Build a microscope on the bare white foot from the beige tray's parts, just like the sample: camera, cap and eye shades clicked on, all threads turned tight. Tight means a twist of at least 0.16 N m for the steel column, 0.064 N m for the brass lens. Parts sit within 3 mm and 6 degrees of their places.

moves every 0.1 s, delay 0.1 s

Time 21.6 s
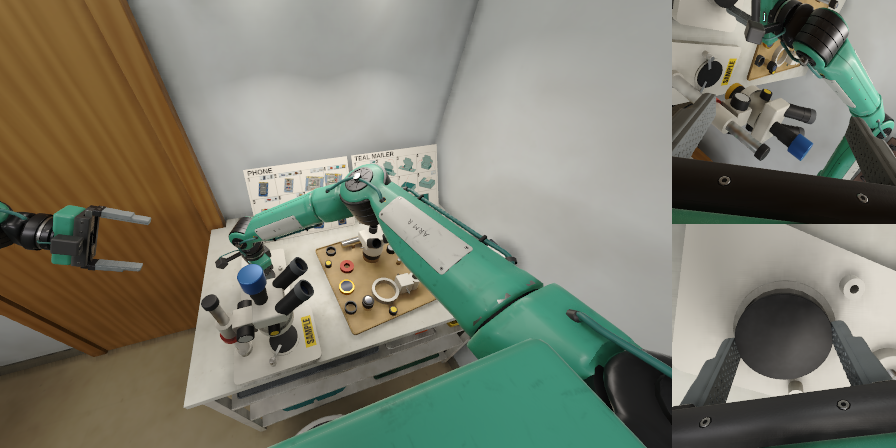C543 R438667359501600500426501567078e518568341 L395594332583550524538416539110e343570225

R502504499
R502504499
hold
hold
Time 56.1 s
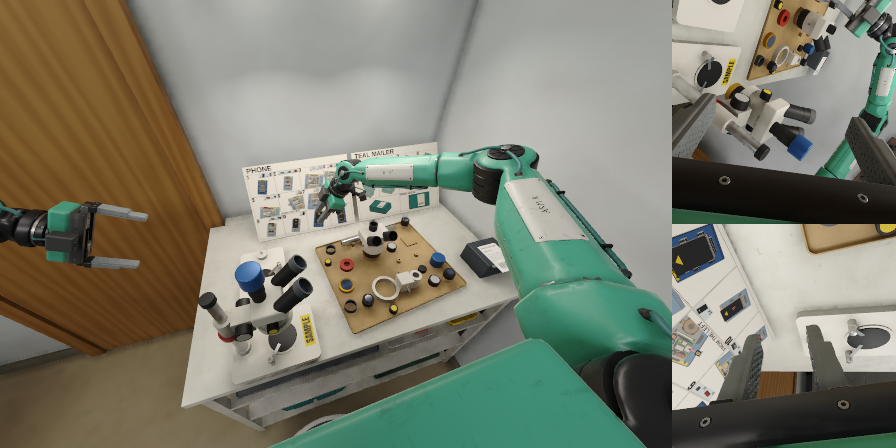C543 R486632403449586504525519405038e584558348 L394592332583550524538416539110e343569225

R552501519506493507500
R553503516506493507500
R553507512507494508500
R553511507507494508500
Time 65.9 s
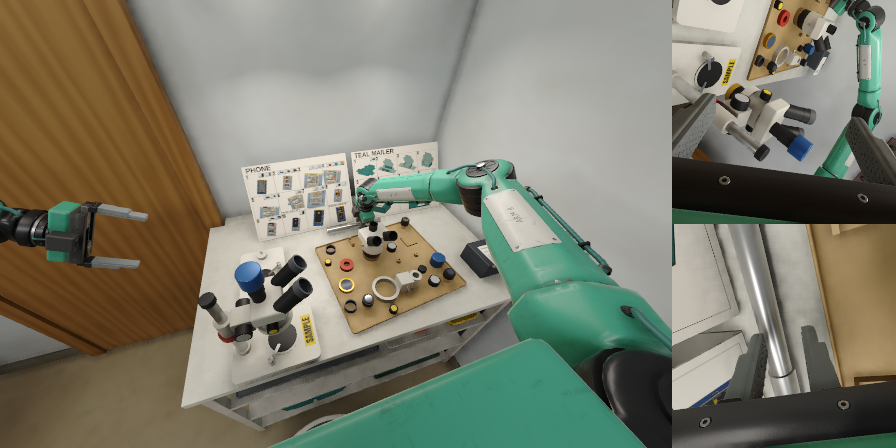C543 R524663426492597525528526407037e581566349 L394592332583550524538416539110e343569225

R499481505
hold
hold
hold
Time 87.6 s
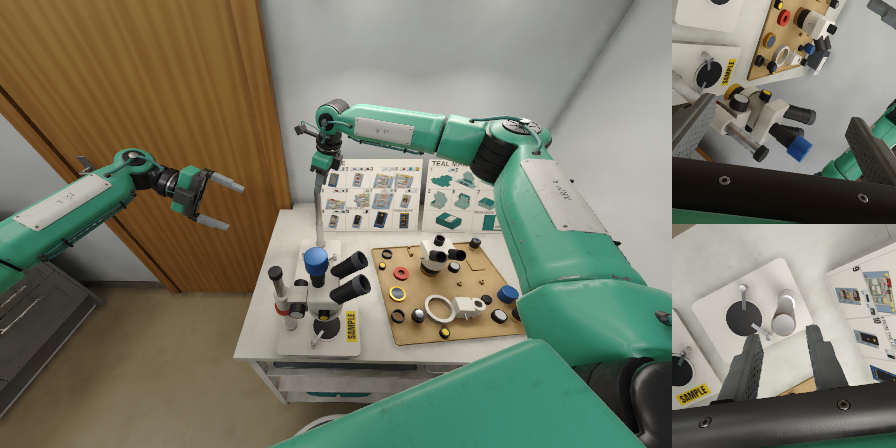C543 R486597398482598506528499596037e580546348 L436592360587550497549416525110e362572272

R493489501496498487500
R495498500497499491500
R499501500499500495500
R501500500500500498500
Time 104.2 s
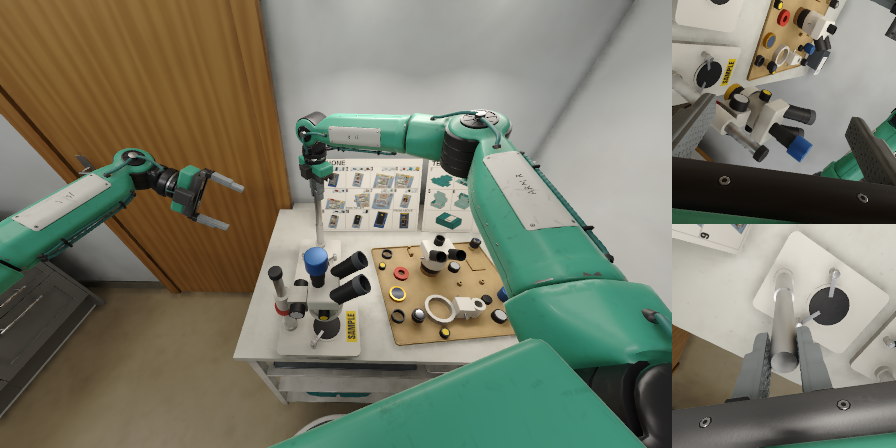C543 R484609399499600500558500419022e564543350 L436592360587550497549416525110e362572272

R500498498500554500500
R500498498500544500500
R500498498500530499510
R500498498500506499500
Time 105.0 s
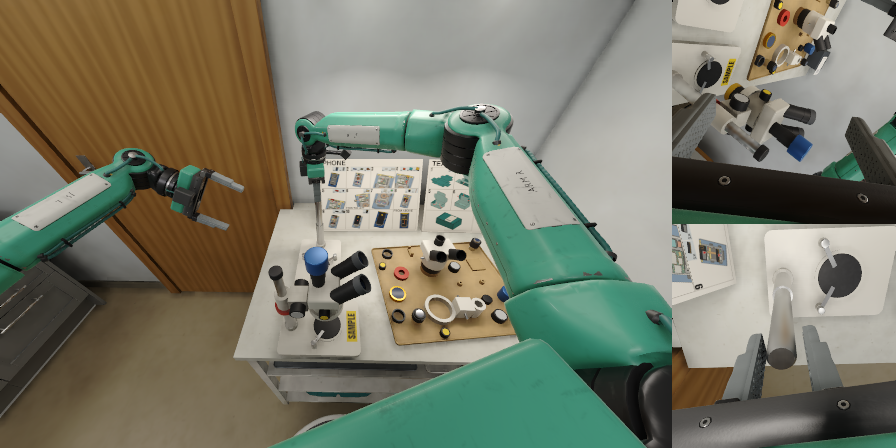C543 R484608398500600500524500403032e563541349 L436591360587550497549416525110e362572272

R501499499500449500500
R501499498500467500500
R501499499500488500500
hold
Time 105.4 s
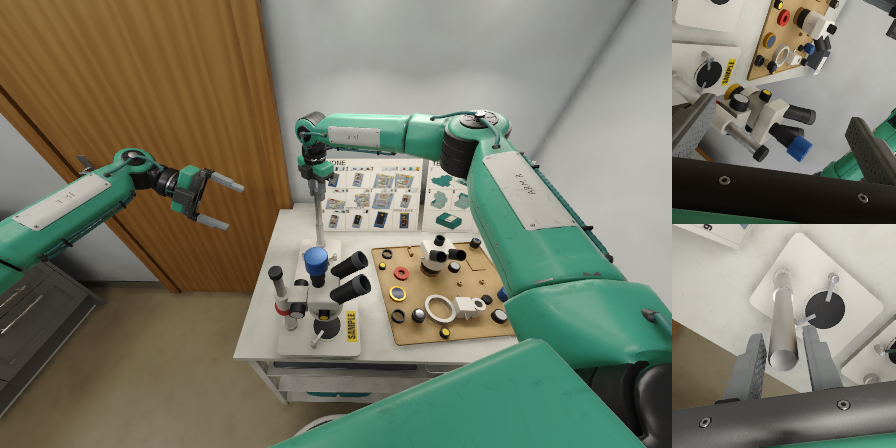C543 R484609398500600500574500433032e564544350 L436592360587550497549416525110e362572272

hold
R500499499500478500500
R501499498500455500500
R501499498500445500500
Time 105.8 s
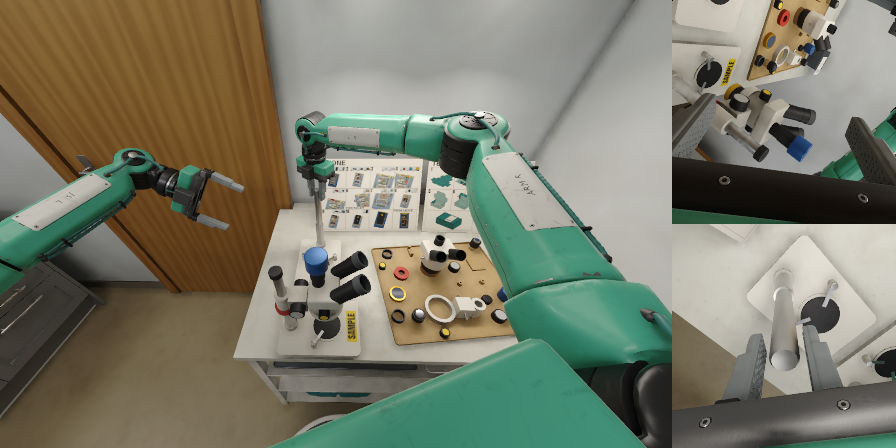C543 R484608399500600500587500451032e564544350 L436592360587550497549416525110e362572272

R501499499500446500500
R501499499500446500500
R501500499500445500500e496504501
R501499499500445500500
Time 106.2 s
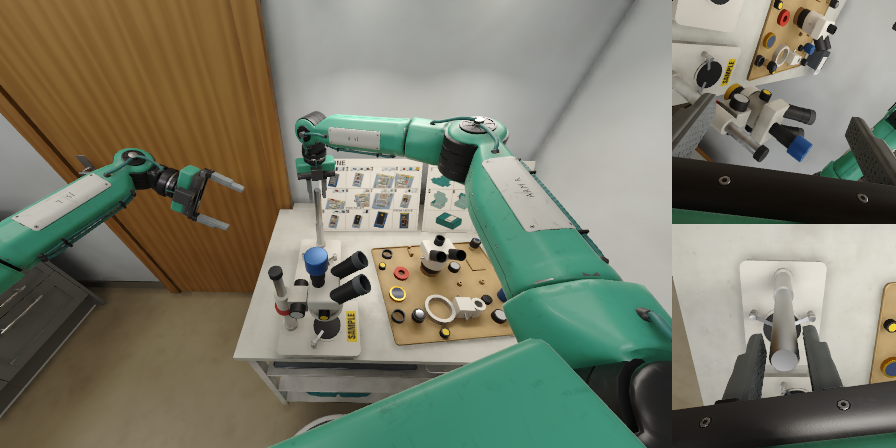C543 R484608398500600500596500529032e564546350 L436592360587550497549416525110e362572272

R500499499500445500500
R501499498500445500500
R501499499500444500500
R501499499499445500500
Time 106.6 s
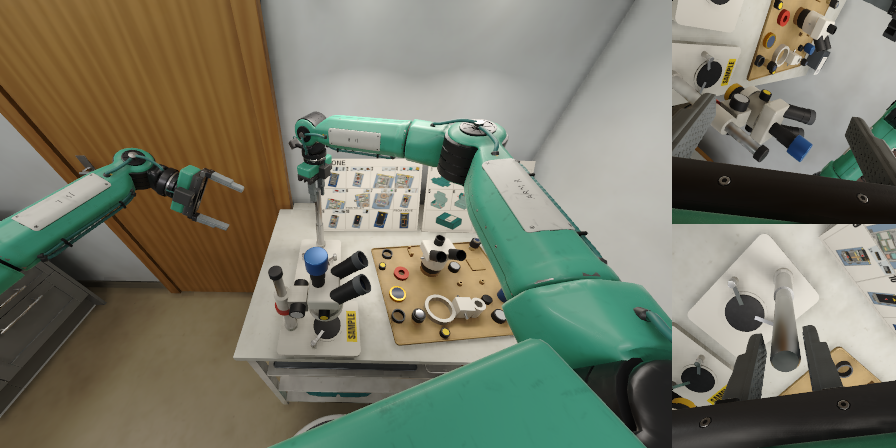C543 R484608398500600500545499589032e565547350 L436591360587550497549416525110e362572272

R501499499499445500500
R501499499500445500500
R501499499500444500500
R500499498500444500500
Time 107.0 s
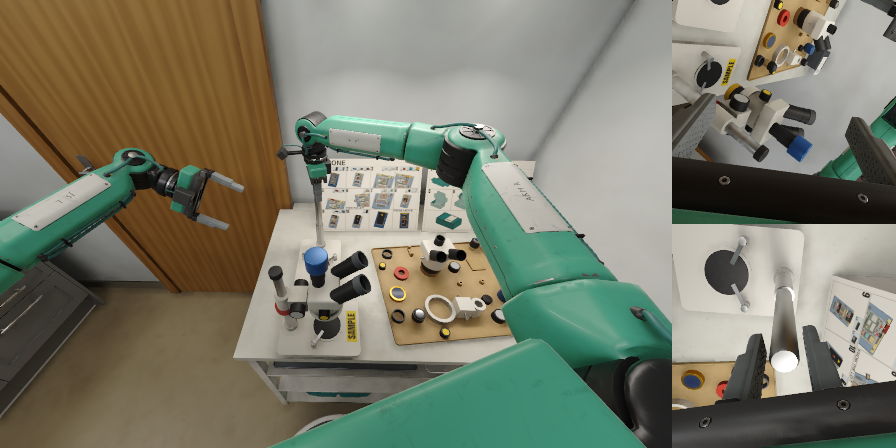C543 R484608399500600500465500594032e565549350 L436591360587550497549416525110e362572272

R500499499500445500500e496501500
R501499499500446500500
R501499499500445500500
R501499499499445500500
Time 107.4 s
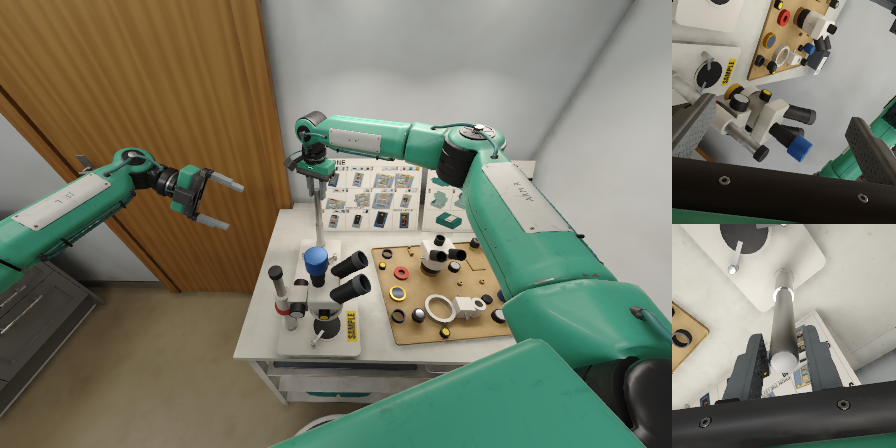C543 R484608398500600500408500539032e565550351 L436591360587550497549416525110e362572272

R501499499499445500500
R501499499500445500500
R501500498500447500500
R501500498500456500500
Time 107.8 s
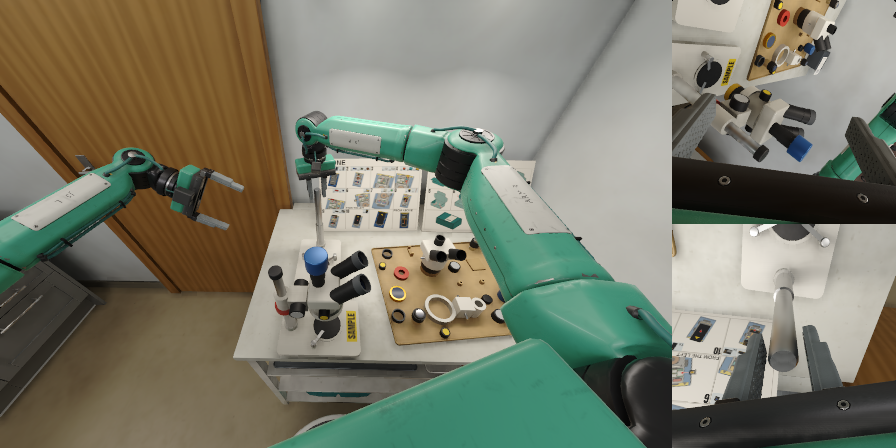C543 R484608399500600500408500460032e565551351 L436591360587550497549416525110e362572272

R501499499500470500485
R501498499500493500500
R500499499500515500500
R500499499501533500500
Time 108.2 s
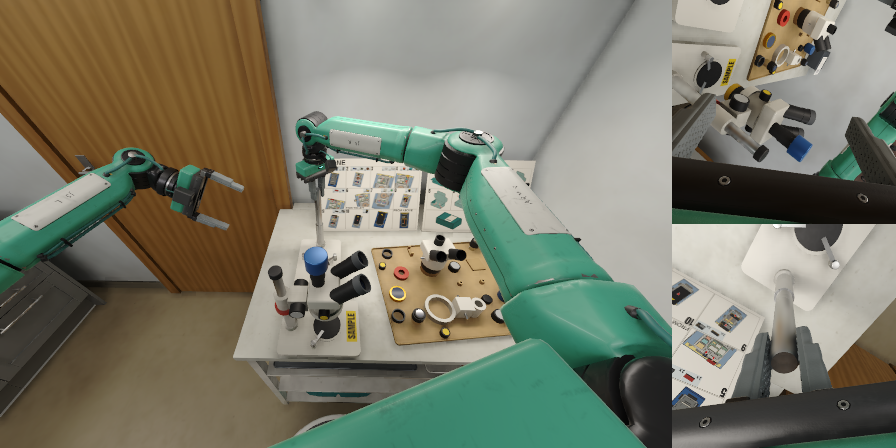C543 R484608398500600500424500435021e565552351 L436591360587550497549416525110e362572272

R500499499501544500495e496497500
R500499499500549500500
R500499499500549500500
R501499499500548500500
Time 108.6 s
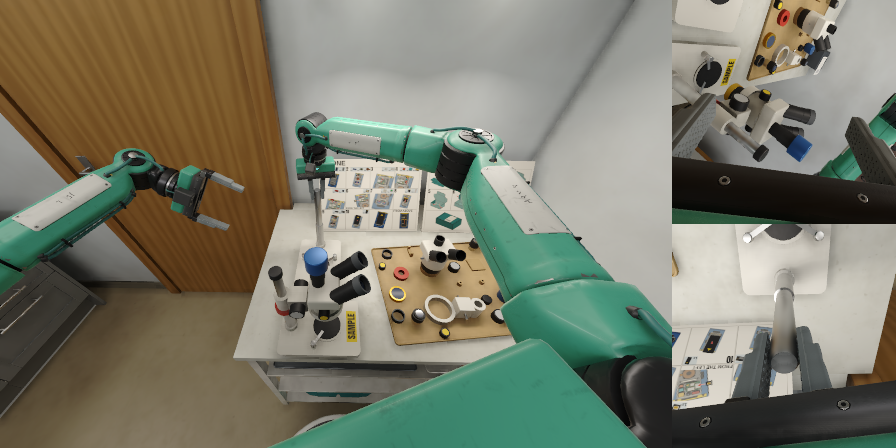C543 R484609399500600500400500494022e565552351 L436592360587550497549416525110e362572272

R501499499500549500500
R501499499500550500500
R501499499500549500500e495496500
R501499499500549500500
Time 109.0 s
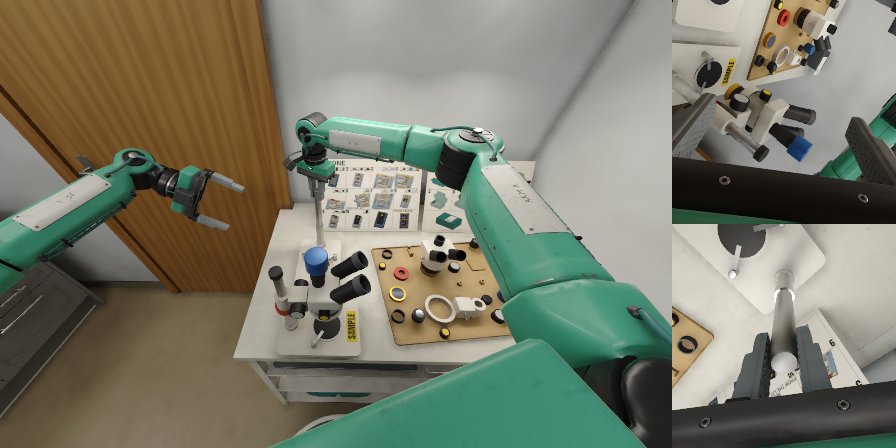C543 R484609399500600500421500561022e565551351 L436592360587550497549416525110e362572272

R501499499501549500500
R501499499501549500500 L501499499
R501499499500548500500
R501499498500539500500
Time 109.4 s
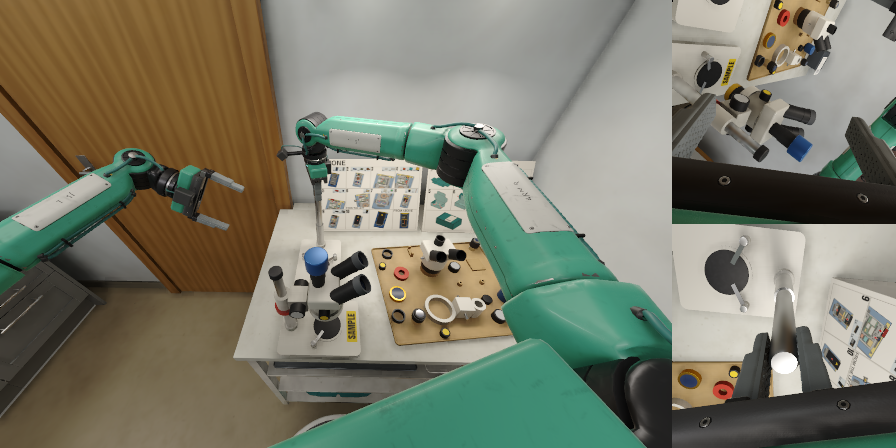C543 R484609399500600500481500598022e565549350 L436592360587550497549416525110e362572272

R501498498500526500511
R501498498500502500500
R501499498500482500500
R501500499500483500500
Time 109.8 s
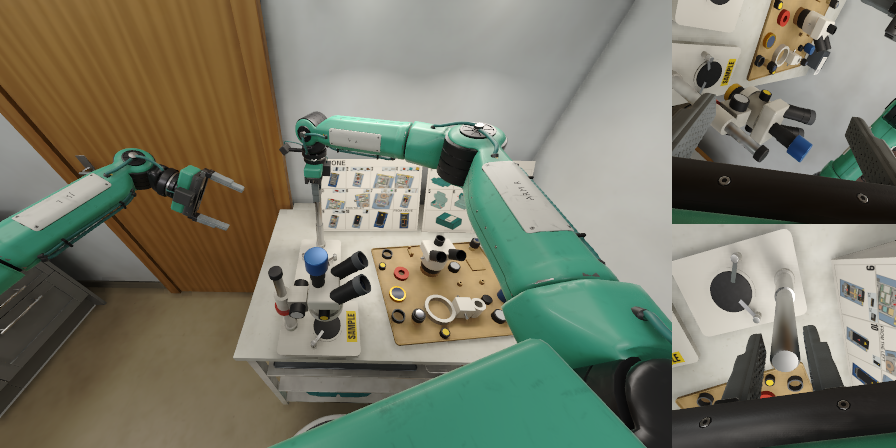C543 R484608398500600500503500600033e565549350 L436592360587550497549416525110e362572272

hold
hold
hold
R501498498500508500468
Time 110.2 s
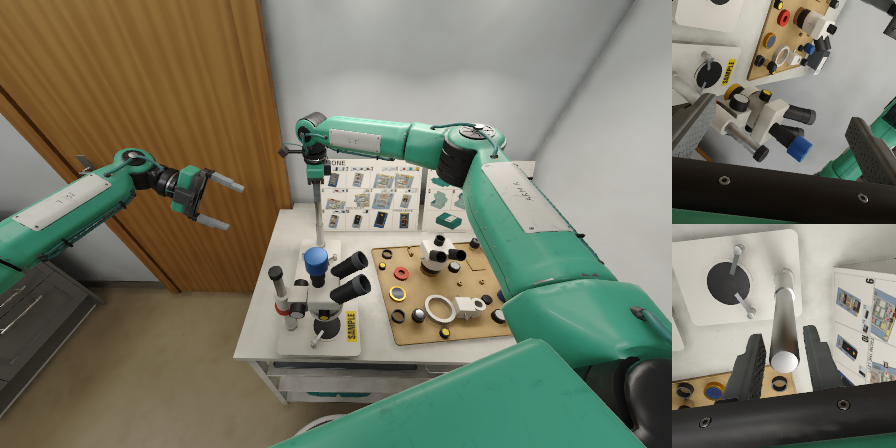C543 R484609398500600500493500600033e565549350 L436592360587550497549416525110e362572272

R501499499500518500500
R501499499501528500500
R501499498501536500500e495495500
R501499498500540500500
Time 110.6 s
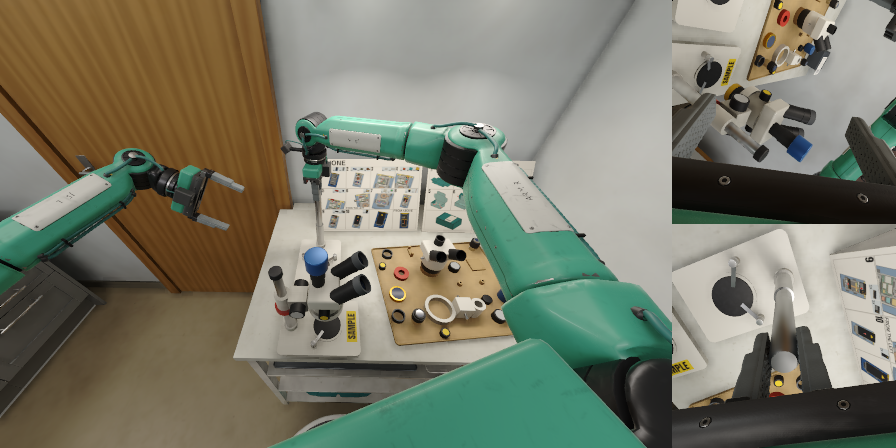C543 R484609398500600500523500597021e565549350 L436592360587550497549416525110e362572272

R501499498500539500500
R501499498500529500500
R501499498500519500500
R501499498500514500500
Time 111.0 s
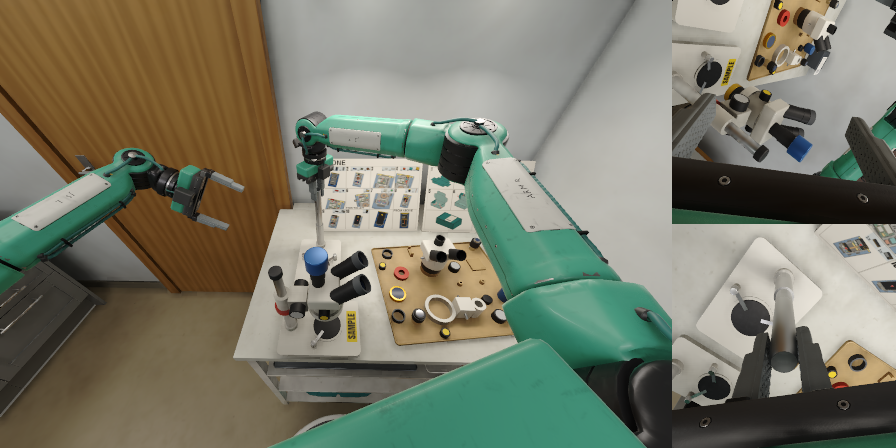C543 R484609398500600500567500575021e565547350 L436591360587550497549416525110e362572272

R501499498500513500500
R501499498500514500500
R501499498500515500500
R501499498500524500500
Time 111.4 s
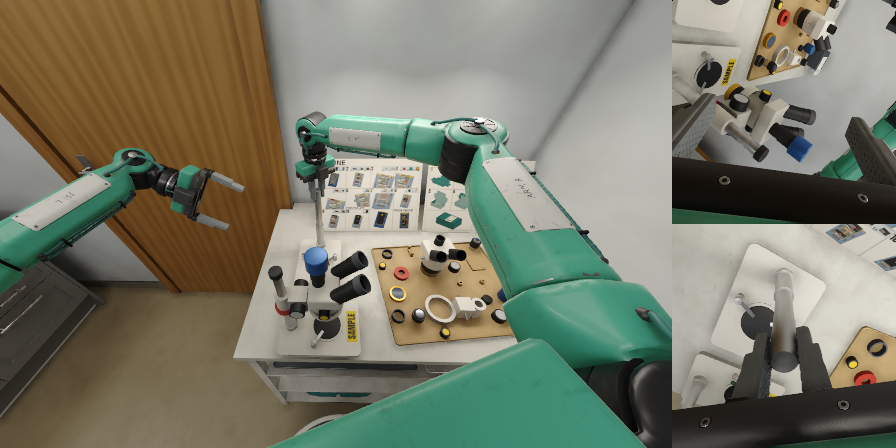C543 R484609398500600500581500559021e565547350 L436591360587550497549416525110e362572272

R501499498501534500500
R500499498501539500500
R501499498500540500500
R501499498500541500500
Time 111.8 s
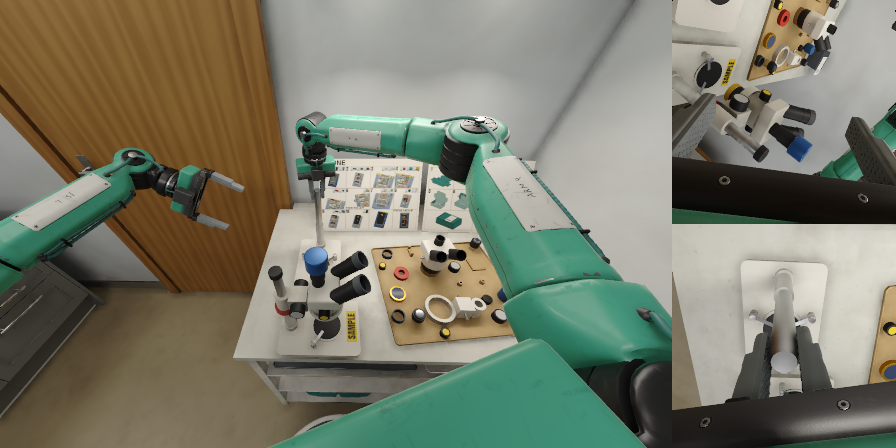C543 R484609398500600500599500514021e564546350 L436591360587550497549416525110e362572272

R500499498500541500500
R500499498500541500500e494497500
R500499498500541500500
R500499498500540500500
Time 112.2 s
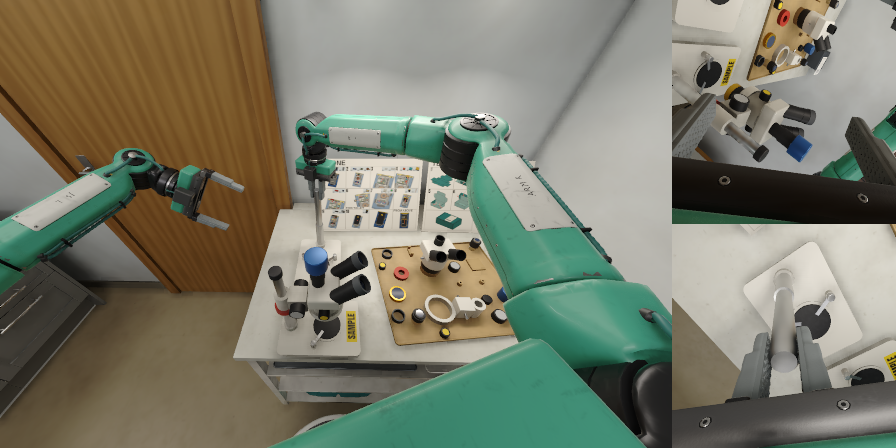C543 R484609399500600500589500455022e564545350 L436592360587550497549416525110e362572272

R501499498500538500500
R501499499500487500500
hold
hold
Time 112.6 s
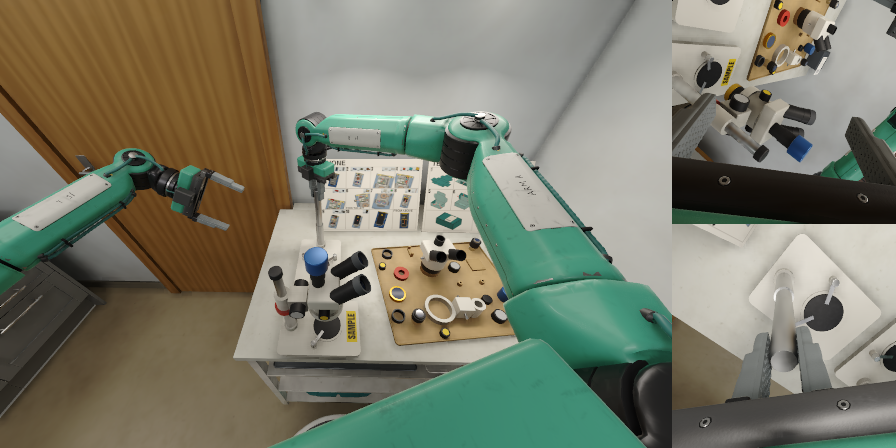C543 R484609399500600500583500444021e564544350 L436592360587550497549416525110e362572272

hold
hold
R500499499500505500500
R500499499500511500500
R501499499500514500500
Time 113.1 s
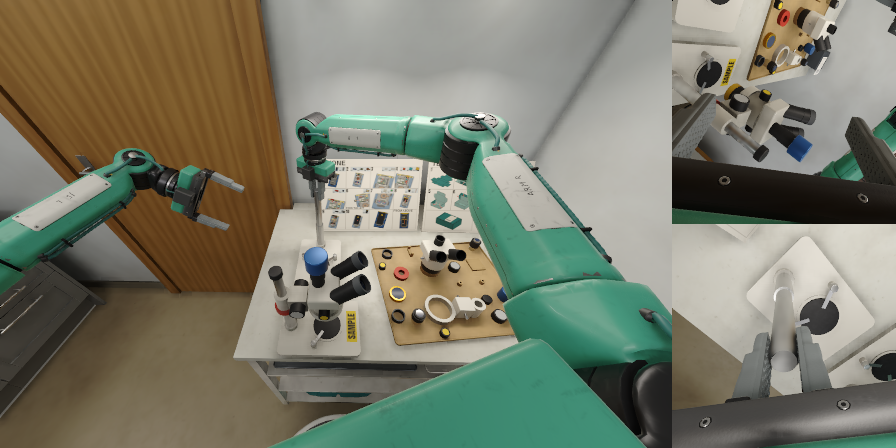C543 R484609399500600500583500444021e564545350 L436592360587550497549416525110e362572272

R501499499500513500500
R501499499500508500500
hold
hold
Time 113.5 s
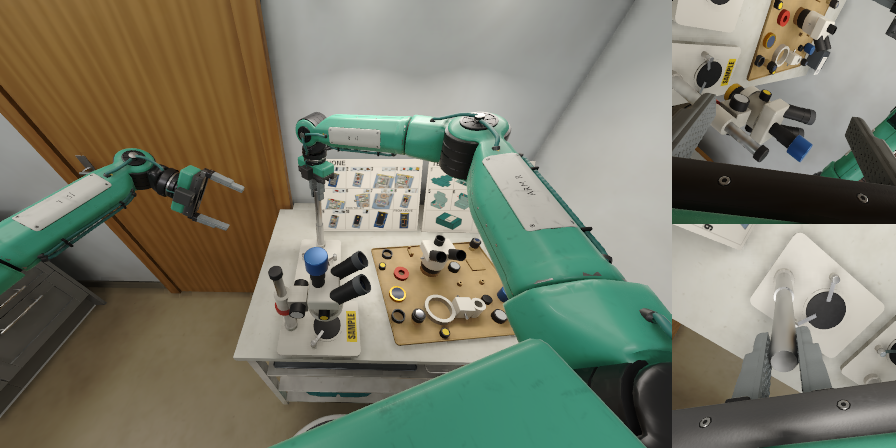C543 R484609399500600500573500431021e564544350 L436592360587550497549416525110e362572272

R500499499500501500519
hold
hold
hold
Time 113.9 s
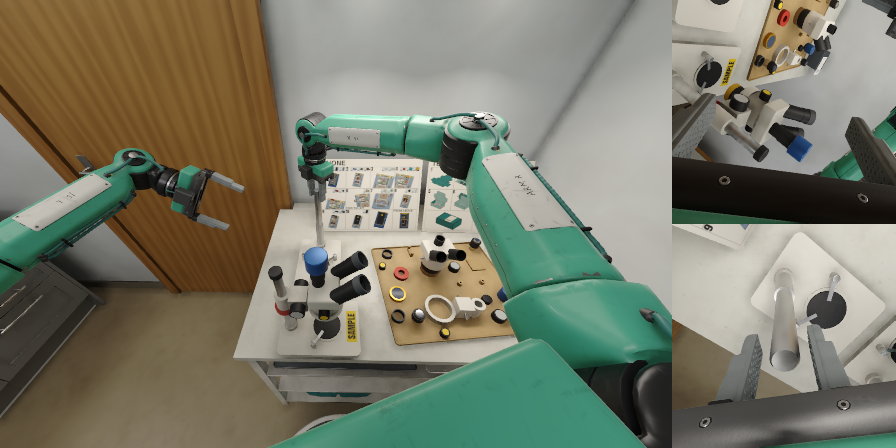C543 R484609399500600500572500431040e564544350 L436592360587550497549416525110e362572272

hold
hold
R501485498
R503471497501501500500
R514467492502501498500
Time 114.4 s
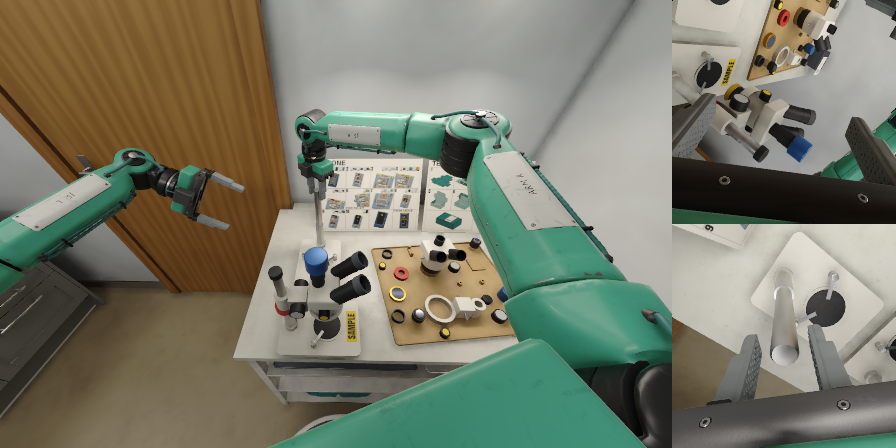C543 R484605398500600500572500431040e564543349 L436592360587550497549416525110e362572272

R527475485503501495500
R538490480505502492500
R543505477507503491527e532488492
R543518477507503491500
